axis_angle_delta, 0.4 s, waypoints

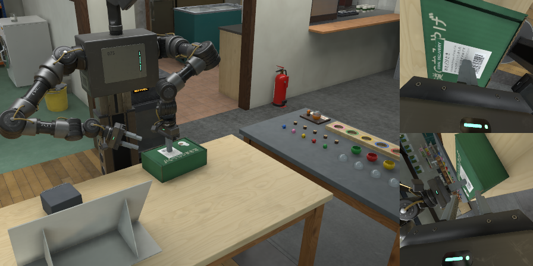R 393 -69 136, 42 82 -38, -24 -30 -92, 40. L 452 60 94, 3 1 -100, -99 -13 -3, 0. Base. Camera 1807 -600 916, -77 47 -44, 52 85 0

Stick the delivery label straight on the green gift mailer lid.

right position: 3.1 -6.4 2.8; rotation: -0.51 0.44 0.74 16.6; gripper: 6.0
left position: 0.5 0.1 0.6; rotation: -0.47 0.88 0.02 0.5; gripper: 4.0
base: 0.0 0.0 0.0
